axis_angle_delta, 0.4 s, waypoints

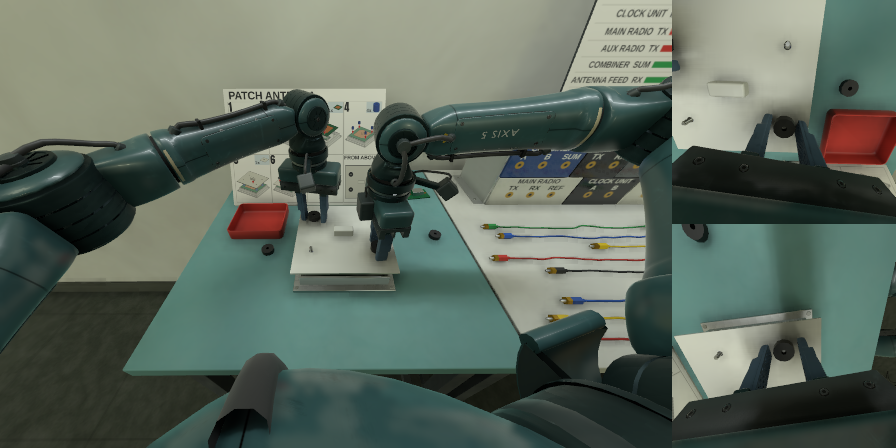R 365 -181 878, 0 0 -100, -98 17 0, 37. L 488 -83 876, -1 0 -100, 45 89 -1, 33. Base. Head -16 42. Camera 110 -23 1193, 71 -21 -67, -28 -96 0

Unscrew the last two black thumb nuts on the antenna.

right position: 0.0 0.1 0.0; rotation: 0.00 0.00 1.00 29.3; gripper: 2.1
left position: 0.0 0.0 0.0; rotation: 0.00 0.00 1.00 29.6; gripper: 2.1
base: 0.0 0.0 0.0
head: 0.1 0.0
